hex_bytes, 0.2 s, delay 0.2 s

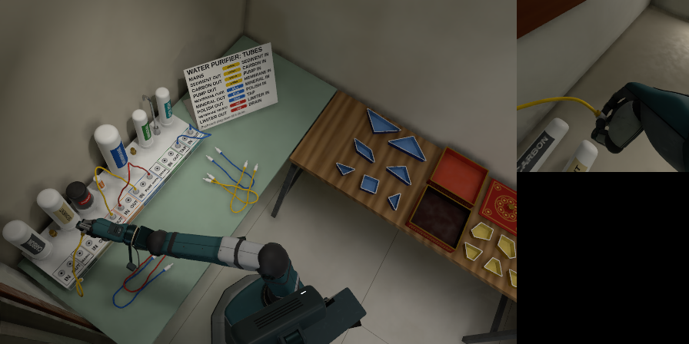R -402 1210 387, -85 50 16, -48 -87 15, 0, tips 19 35 106, 19 58 108, 6 32 84. Base. Camera 1580, 10 89 45, 99 -11 0

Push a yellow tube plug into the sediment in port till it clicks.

7AE6BA8D57FC8DA958FFF800800800800800800800800800800800800
